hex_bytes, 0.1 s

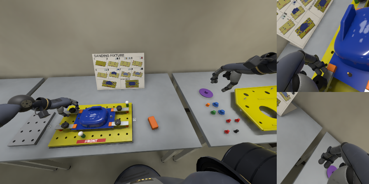R 381 297 332, 0 100 0, -15 0 99, 44, tips 15 17 124, 24 77 125, 6 76 125, -10 40 66, -21 39 60. L -415 511 319, 0 100 0, -52 0 -85, 42, tips 15 -19 124, 24 -74 125, 7 -78 126, -10 -40 66, -21 -39 59. Base. Head -14 46. Camera 600, 0 72 69, 100 0 0

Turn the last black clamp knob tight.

8008008008008008008B380080080080080080080080080080080080080080080082E8367FE8008008009A0800800800800800800800800800800800800800800800800800800800800
